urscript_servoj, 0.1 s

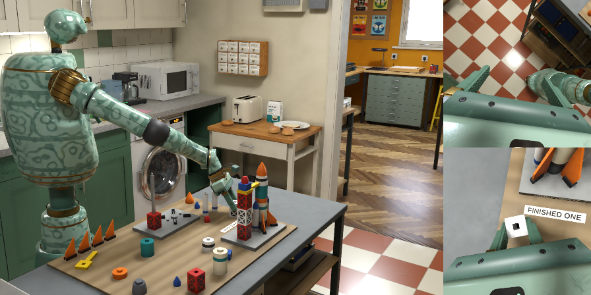R joints 63 30 -94 54 60 -62 -77, 596 -347 51, 39 -32 -86, -63 -78 0, 35. L joints -53 48 58 132 109 -88 0, 264 443 271, 43 -25 -87, -51 -86 0, 110. Torso joints 462. Base. Camera -161 -1854 759, 41 87 -27, 91 -42 0
servoj([1.0936, 0.5166, -1.6343, 0.9349, 1.0453, -1.0825, -1.3356]) # right
rq_move(174) # right
servoj([-0.9301, 0.8461, 1.0189, 2.3075, 1.9037, -1.5387, -0.0023]) # left
rq_move(0) # left
set_torso([0.462])
set_base([0.000, 0.000, 0.0000])

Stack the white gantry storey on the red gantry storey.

servoj([1.0942, 0.5203, -1.6336, 0.9391, 1.0459, -1.0835, -1.3361]) # right
rq_move(197) # right
set_base([0.000, 0.000, 0.0002])
